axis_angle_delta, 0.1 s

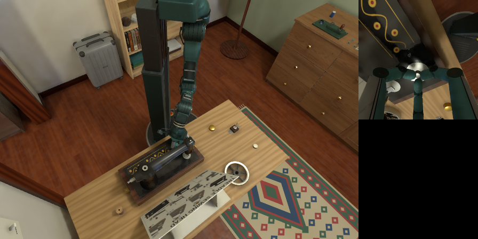R 65 -377 67, 4 -4 -100, 33 94 -3, 11, tips 0 -14 136, 12 7 136, -12 7 137. Base. Camera 126 -900 1113, -6 54 -84, 99 16 3

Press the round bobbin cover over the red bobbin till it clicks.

position: 0.8 0.8 1.6; rotation: -0.95 0.00 0.32 1.6; gripper: 2.1; thumb: 0.0 -0.6 0.0; index: 0.5 0.3 0.0; middle: -0.5 0.3 0.0
base: 0.0 0.0 0.0
